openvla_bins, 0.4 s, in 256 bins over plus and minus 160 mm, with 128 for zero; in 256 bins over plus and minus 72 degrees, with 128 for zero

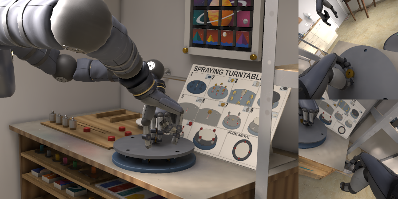R 31 98 1151, -1 98 18, 87 -8 48, 36, tips 15 12 124, 15 81 125, 6 44 74, -10 40 66, -21 39 59. L 16 118 1491, -1 98 19, -19 -18 96, 21, tips 13 -28 124, 24 -64 126, 6 -63 125, -10 -42 57, -22 -42 51. Base. Camera 461, 1 -98 -18

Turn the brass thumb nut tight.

128 128 128 128 128 128 96 128 128 128 128 128 128 128 128 128 128 128 128 128 128 128 128 128 128 127 209 143 17 128 128 128 128 128 128 128 128 128 127 127 128 128 128 128 128 128 128
